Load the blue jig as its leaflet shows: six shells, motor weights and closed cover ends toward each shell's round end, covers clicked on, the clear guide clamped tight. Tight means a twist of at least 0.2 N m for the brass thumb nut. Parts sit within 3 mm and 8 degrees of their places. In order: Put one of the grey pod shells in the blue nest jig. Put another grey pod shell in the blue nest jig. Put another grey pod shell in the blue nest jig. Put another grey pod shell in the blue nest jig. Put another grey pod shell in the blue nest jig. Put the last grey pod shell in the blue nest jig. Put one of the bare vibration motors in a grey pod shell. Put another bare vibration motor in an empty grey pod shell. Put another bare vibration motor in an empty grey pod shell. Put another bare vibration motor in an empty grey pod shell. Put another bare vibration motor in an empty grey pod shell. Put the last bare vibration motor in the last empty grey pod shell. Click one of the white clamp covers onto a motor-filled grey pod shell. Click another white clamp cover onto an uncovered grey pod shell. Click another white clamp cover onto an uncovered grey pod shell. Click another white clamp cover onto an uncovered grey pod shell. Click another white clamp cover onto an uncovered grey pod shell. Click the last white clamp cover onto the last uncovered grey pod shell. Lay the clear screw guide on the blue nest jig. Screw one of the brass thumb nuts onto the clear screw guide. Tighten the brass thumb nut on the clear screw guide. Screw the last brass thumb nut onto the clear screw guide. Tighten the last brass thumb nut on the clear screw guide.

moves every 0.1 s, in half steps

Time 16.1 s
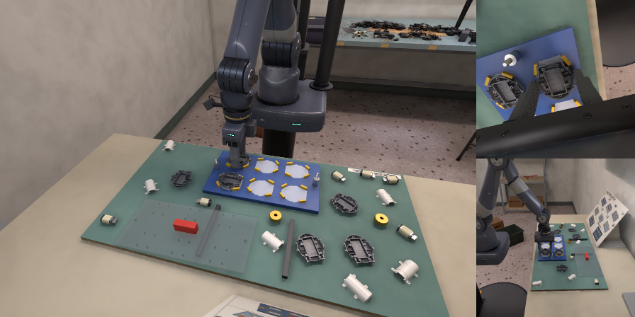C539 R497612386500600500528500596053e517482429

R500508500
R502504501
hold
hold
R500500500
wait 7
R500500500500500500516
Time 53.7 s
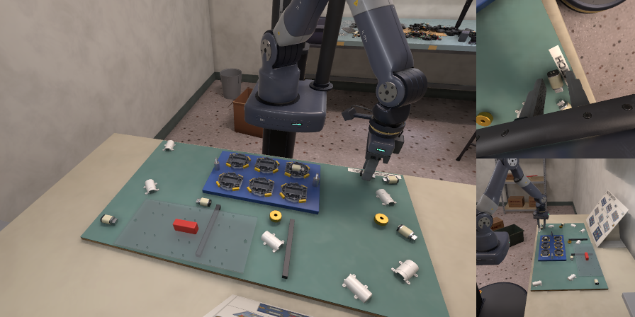C539 R580614372500600500542500591032e558489420

R499498502501500498468
hold
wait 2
R497500501
hold
R492490502
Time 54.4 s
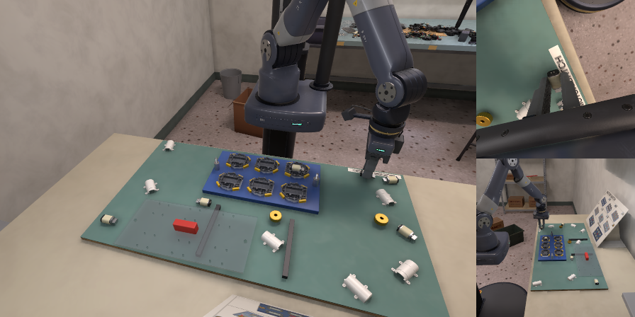C539 R580614372500600501542499591017e558489420

R479470504497498501500
R452456507498496499500
R417450512500494500500
R392460516502492501500
R379480518500492500500
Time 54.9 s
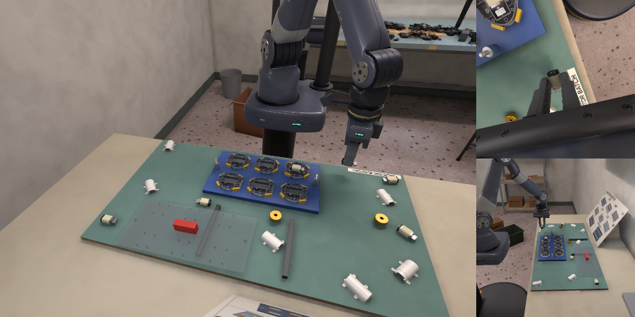C539 R563604374501600500538500592017e547482428

R377496517499492502500
R374500518499492502500
R374502518501492503500
R376500519501490503500
R386500518499492502500
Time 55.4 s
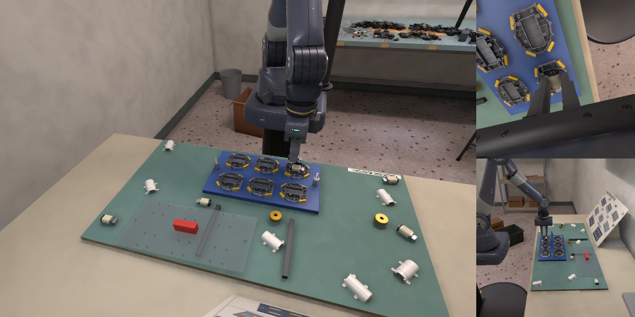C539 R530604379501600500530500595017e532479432

R407502514499494502500
R435510509
R470520504
R492522502500498500500
hold
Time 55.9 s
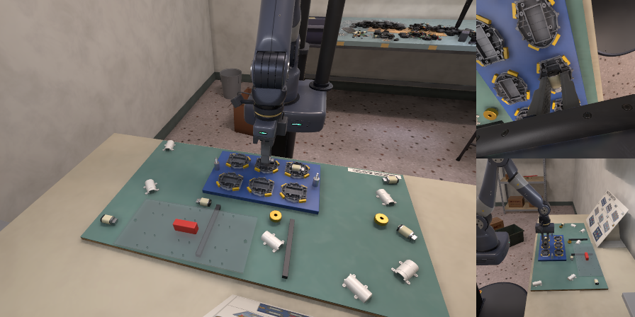C539 R515607381500600500527500596017e526480430

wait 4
R500500500
hold
hold
hold
R500502500
R499504502
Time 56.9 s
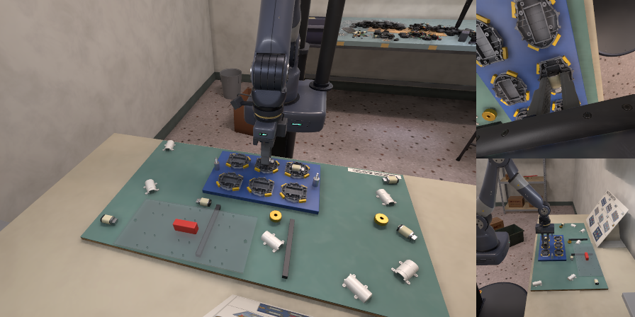C539 R515608381501600500527500596017e526481429

R499508502
R499510502
R501510503
R501506503
hold
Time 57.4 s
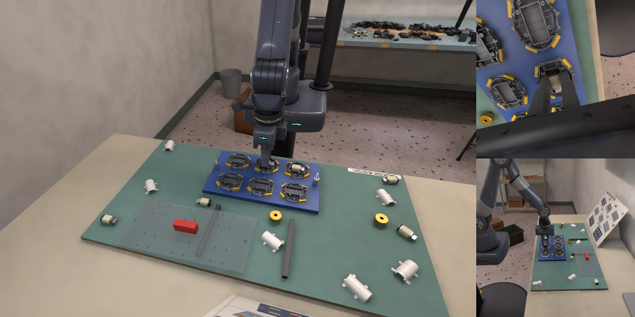C539 R515610381501600500527500596017e525481428

hold
hold
R500500500500500500515
hold
hold
hold
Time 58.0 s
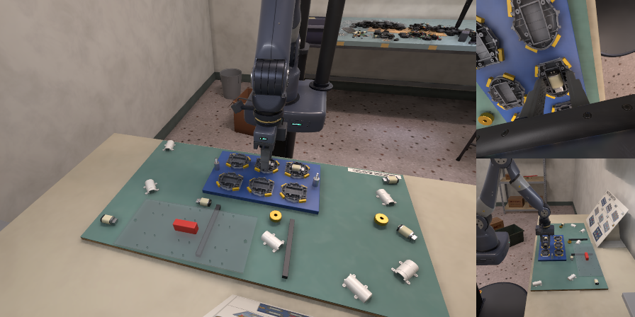C539 R516611381501600500527500596032e525482427

hold
hold
R499490502
R502472501
R520466498500498500500
R548476493500496500500
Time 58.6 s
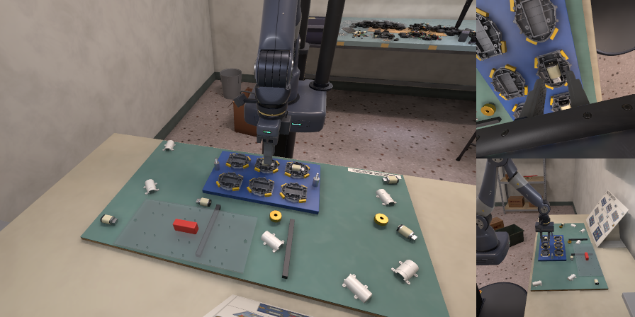C539 R519606381500600500526500597032e527480431

R579488487500492500500
R605494482500490500500
R616498479500490500500
R620500479500490500500
R623500478501490498500
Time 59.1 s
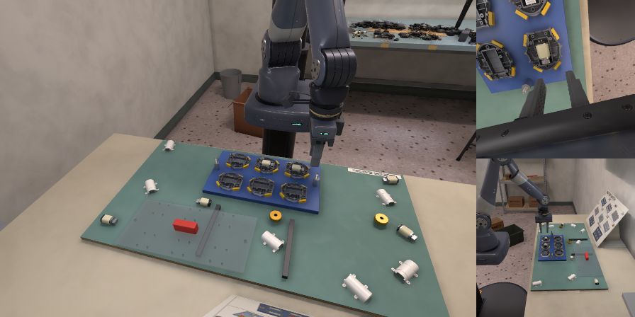C539 R549605375499600500517500599032e539480429

R624500481501490498500
R622498480499490497500
R622498480499488497500
R620502479499488497500
R615506480501490498500
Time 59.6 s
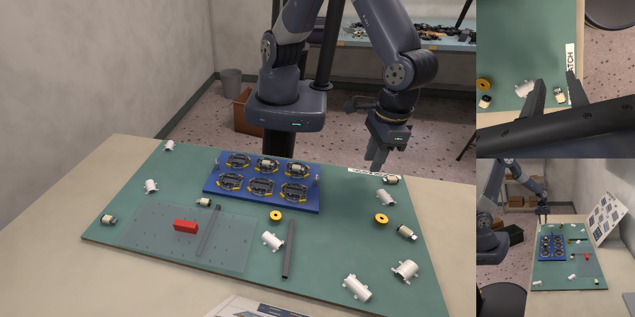C539 R582605369500600500507500600032e555486424

R591514485501494498500
R556526491499496497500
R525524496
hold
R500500500500500500500
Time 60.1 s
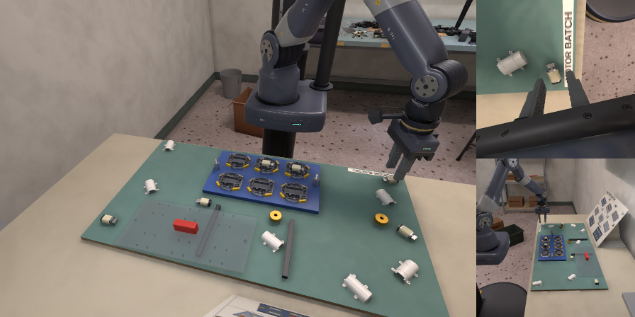C539 R593609367500600500504500600032e563491420

hold
hold
R498510499500498500500
R498522496500496500500
R497524498
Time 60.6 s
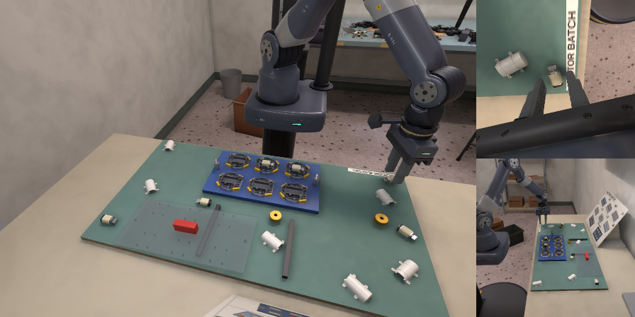C539 R593613366500600500502500600032e564493418

R497518501
R499510502
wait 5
R497498501
hold
hold
R499498502
hold
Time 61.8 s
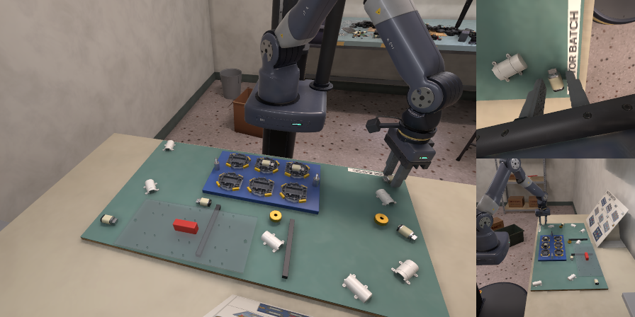C539 R593615366500600500502500600032e565494417

R499498502498500499468
hold
R499498502500500500500
hold
hold
hold
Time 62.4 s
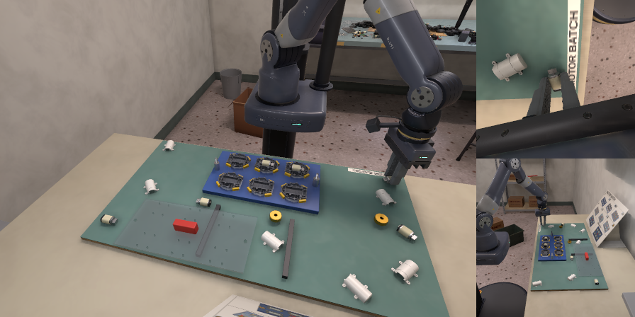C539 R593614366500600500502500600017e565494417

R490488501
R479470500500502500500
R455446495500506500500
R422424488500510500500
R394428483500512500500
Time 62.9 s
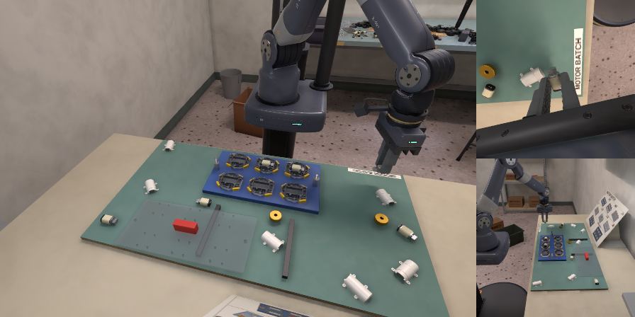C539 R583603364500600500507500600017e557488422

R384456482500512500500
R380480480500514500500
R376492480501514503500
R377498481501514503500
R377500481499514502500
